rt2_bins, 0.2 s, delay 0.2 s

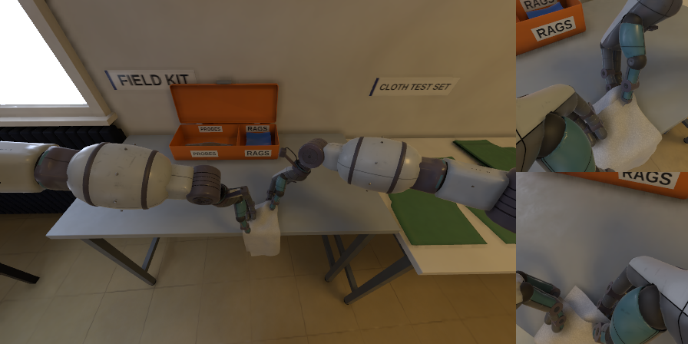R 604 -52 863, -63 36 -69, 77 22 -60, 0, tips 21 49 152, 30 68 154, 6 69 153. L 534 32 861, -36 -30 -88, -93 16 32, 45, tips 22 -25 153, 30 -91 154, 5 -90 155. Base. Head 0 45. Camera 196 0 1447, 71 0 -71, 0 -100 0

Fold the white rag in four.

0 128 128 128 128 128 128 255 128 128 128 128 128 128 128 128 128 128 128 127 128 128 128 159 128 128 128 128 128 128 128 128 128 128 128 128 128 128
